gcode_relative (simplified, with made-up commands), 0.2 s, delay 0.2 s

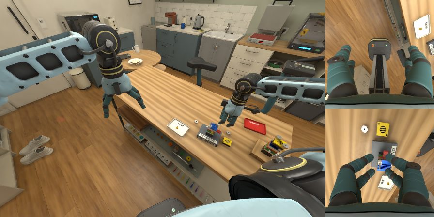R 348 -454 154, 0 -1 -100, -68 74 0, 22, tips 18 -20 132, 19 19 131, -19 19 131, -19 -19 131. L 457 -1 312, 0 0 -100, 0 -100 0, 112, tips 19 66 131, 19 -66 131, -19 -66 131, -19 66 131. Base. Camera 129 -30 605, 66 -25 -71, -35 -94 0

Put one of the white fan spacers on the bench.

T1 G91 G1 X0.3 Y0.2 Z-11.7 A0.0 B0.0 C0.0 S22.7
